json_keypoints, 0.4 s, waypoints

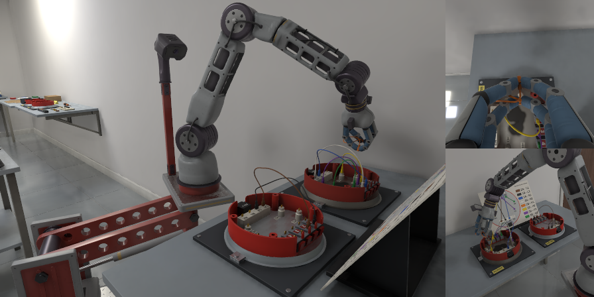R 793 -316 154, 45 20 -87, 38 -93 -2, 0, tips 19 -8 145, 18 7 146, -18 8 146, -18 -7 146. Base. Camera 22 -1037 414, 34 90 -27, 93 -36 -2
{"arm": {"points": [739.0, -340.0, 258.3, 789.5, -306.7, 154.2, 797.0, -325.3, 153.9], "thumb": [18.5, -7.8, 145.3], "index": [18.4, 7.4, 146.2], "middle": [-18.4, 7.9, 145.8], "ring": [-18.4, -7.4, 145.9]}, "base": [0.0, 0.0, 0.000]}

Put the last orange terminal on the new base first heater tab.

{"arm": {"points": [717.3, -359.0, 330.4, 738.5, -336.6, 214.0, 745.7, -355.2, 213.4], "thumb": [18.8, 18.5, 128.5], "index": [18.4, -32.1, 117.3], "middle": [-18.4, -29.7, 118.3], "ring": [-18.4, 31.0, 118.1]}}
